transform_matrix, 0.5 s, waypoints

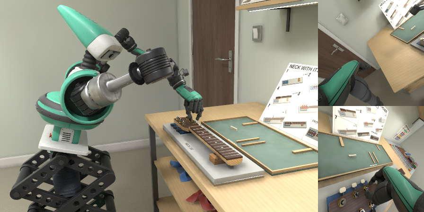R 516 -171 81, 0 0 -100, 63 -78 0, 9, tips 15 30 124, 15 63 125, 6 44 63, -10 43 57, -22 41 51. L 403 230 224, 0 0 -100, -100 0 0, 96, tips 15 12 123, 21 -106 124, 4 -106 125, -13 -107 122, -28 -104 102. Base. Camera 87 -1277 432, 24 94 -25, 97 -26 -5
right matrix: 0.776 0.630 0.001 0.516 0.630 -0.776 -0.003 -0.171 -0.002 0.003 -1.000 0.081; gripper: 0.009; thumb: 0.015 0.030 0.124; index: 0.015 0.063 0.125; middle: 0.006 0.044 0.063; ring: -0.010 0.043 0.057; little: -0.022 0.041 0.051
left matrix: 0.002 -1.000 0.000 0.403 -1.000 -0.002 0.003 0.230 -0.003 0.000 -1.000 0.224; gripper: 0.096; thumb: 0.015 0.012 0.123; index: 0.021 -0.106 0.124; middle: 0.004 -0.106 0.125; ring: -0.013 -0.107 0.122; little: -0.028 -0.104 0.102
base: 0.000 0.000 0.000

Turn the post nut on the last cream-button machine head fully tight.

right matrix: 0.295 0.956 0.001 0.484 0.956 -0.295 -0.004 -0.171 -0.004 0.002 -1.000 0.088; gripper: 0.013; thumb: 0.015 0.027 0.124; index: 0.015 0.067 0.126; middle: 0.006 0.043 0.072; ring: -0.010 0.041 0.064; little: -0.021 0.039 0.058
